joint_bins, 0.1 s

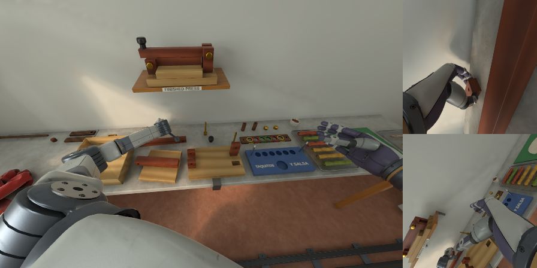R joints 19 30 5 130 -119 68 -89, 521 -162 368, 26 96 -9, 92 -27 -27, 96, tips 15 -12 123, 21 106 124, 4 106 125, -13 107 122, -28 104 102. L joints 27 54 -40 83 5 -66 29, 567 558 21, -11 66 -74, -99 -17 0, 34, tips 15 -22 124, 24 -71 125, 6 -71 126, -10 -41 57, -21 -41 52. Torso joints 782. Base. Head 26 46. Camera 123 35 635, 63 30 -71, 43 -90 0

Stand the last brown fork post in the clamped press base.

128 128 128 128 128 128 128 255 128 128 128 128 128 128 128 128 128 128 128 128 128 128 128 129 132 129 136 132 122 126 52 128 128 128 128 128 128 128 128 128 127 127 128 128 128 128 128 128 128 128 128 128
